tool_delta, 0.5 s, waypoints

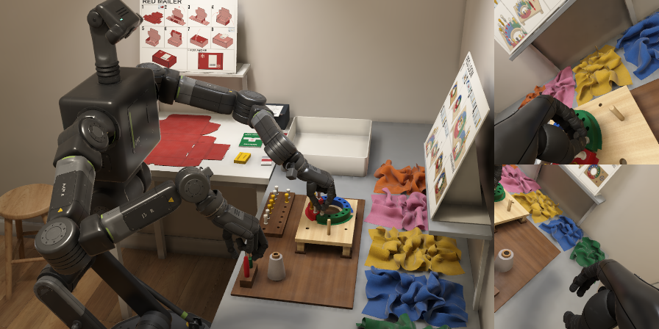R -45 829 1150, 0 100 0, 100 0 -5, 30, tips 15 24 124, 23 69 126, 6 69 125, -10 40 66, -21 39 59. L 174 926 1504, 6 100 3, -100 6 -4, 0, tips 16 -41 123, 24 -51 124, 4 -56 125, -10 -43 56, -22 -41 51. Base. Camera 1039, -2 46 89, 100 5 0

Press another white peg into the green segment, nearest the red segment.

R500501500500501499499t500500500m500499500r500500500l499500500 L499502512499499500500t499482493i498507497m501515493r500500500l500500500 B500501500
